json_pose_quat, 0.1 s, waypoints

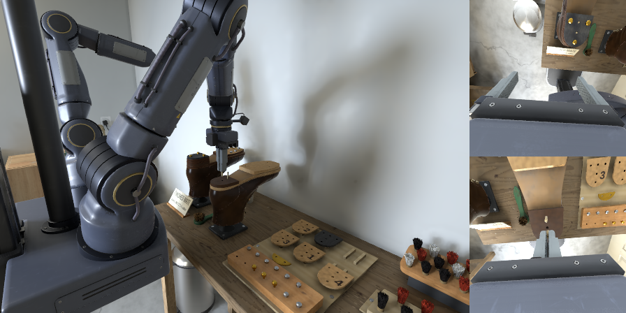R 400 -59 230, 0 0 -100, -1 -100 0, 4. L 363 258 340, 0 0 -100, 0 -100 0, 110. Base. Camera -43 -671 473, 61 75 -27, 78 -63 0
{"right": {"position": [0.400, -0.059, 0.230], "rotation": [0.001, 1.000, -0.005, -0.001], "gripper": 0.004}, "left": {"position": [0.363, 0.258, 0.340], "rotation": [0.000, 1.000, 0.000, -0.001], "gripper": 0.110}, "base": [0.000, 0.000, 0.000]}

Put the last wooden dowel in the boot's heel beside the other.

{"right": {"position": [0.400, -0.059, 0.221], "rotation": [0.000, 1.000, 0.000, 0.000], "gripper": 0.000}, "left": {"position": [0.364, 0.258, 0.340], "rotation": [0.000, 1.000, 0.000, 0.000]}}
